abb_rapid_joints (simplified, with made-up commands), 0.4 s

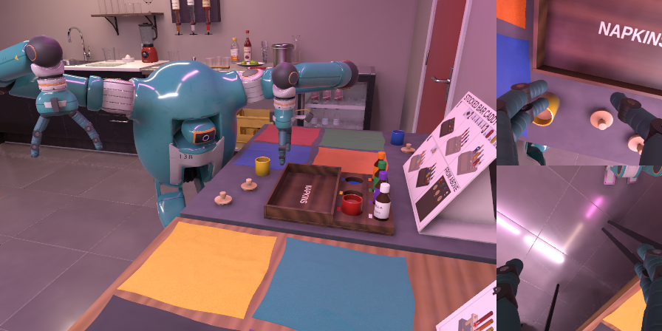R joints 126 119 -74 128 118 -102 -50, 328 -380 192, 0 0 -100, 0 100 0, 126, tips 0 -75 146, 12 74 147, -12 74 147. L joints 106 77 -61 125 -73 99 43, 396 204 105, -9 4 -100, 85 -51 -10, 71, tips 0 45 145, 12 -44 146, -12 -44 147. Torso joints 378. Base. Camera 1298 -259 485, -86 33 -38, 37 93 -2
T_ROB_R: MoveAbsJ [126.4,119.3,-74.2,128.0,117.8,-102.1,-50.0], v10, fine, tool0;
T_ROB_R: g_MoveTo 126.1;
T_ROB_R: Set_thumb [0.0,-74.9,145.6];
T_ROB_R: Set_index [11.5,73.6,146.7];
T_ROB_R: Set_middle [-11.5,73.6,146.7];
T_ROB_L: MoveAbsJ [106.4,77.2,-60.8,124.7,-73.0,98.7,43.2], v10, fine, tool0;
T_ROB_L: g_MoveTo 71.4;
T_ROB_L: Set_thumb [0.0,44.9,145.5];
T_ROB_L: Set_index [11.5,-43.5,146.5];
T_ROB_L: Set_middle [-11.5,-43.7,146.8];
Set_torso [378.1];
Set_base [0.0,0.0,0.0];

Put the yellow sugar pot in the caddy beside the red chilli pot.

T_ROB_L: MoveAbsJ [107.7,76.7,-59.0,138.8,-66.4,96.1,62.9], v300, fine, tool0;
T_ROB_L: g_MoveTo 72.2;
T_ROB_L: Set_thumb [0.0,45.4,145.5];
T_ROB_L: Set_index [11.5,-43.9,146.5];
T_ROB_L: Set_middle [-11.5,-44.4,146.8];
